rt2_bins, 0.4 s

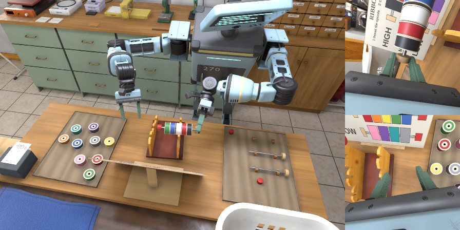R 529 -402 188, 48 16 -86, 33 -94 1, 62. L 574 -91 205, 88 -15 -46, -47 -7 -88, 30. Base. Camera 1202 -100 955, -68 -11 -73, -16 99 0

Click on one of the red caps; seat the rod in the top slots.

0 128 128 128 128 128 128 112 128 128 128 128 128 128 254 129 95 128
